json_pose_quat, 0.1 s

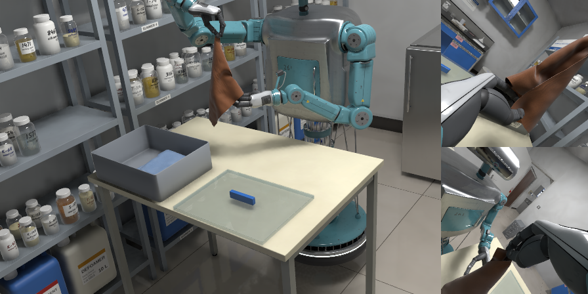R 457 -126 491, -10 20 -97, -41 89 22, 0, tips 18 46 122, 24 53 125, 5 48 122. L 430 -95 239, 17 -98 -4, -99 -17 0, 11, tips 16 -35 123, 21 -60 125, 4 -62 125. Base. Camera 1858 1116 953, -66 -61 -44, -63 76 -12
{"right": {"position": [0.457, -0.126, 0.491], "rotation": [0.025, 0.212, -0.971, -0.109], "gripper": 0.000, "thumb": [0.018, 0.046, 0.122], "index": [0.024, 0.053, 0.125], "middle": [0.005, 0.048, 0.122]}, "left": {"position": [0.430, -0.095, 0.239], "rotation": [0.447, 0.550, -0.464, 0.531], "gripper": 0.011, "thumb": [0.016, -0.035, 0.123], "index": [0.021, -0.060, 0.125], "middle": [0.004, -0.062, 0.125]}, "base": [0.000, 0.000, 0.000]}

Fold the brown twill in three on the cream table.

{"right": {"thumb": [0.019, 0.066, 0.112], "index": [0.019, 0.035, 0.116], "middle": [0.005, 0.045, 0.120]}, "left": {"gripper": 0.010, "thumb": [0.015, -0.035, 0.125], "middle": [0.004, -0.058, 0.125]}}
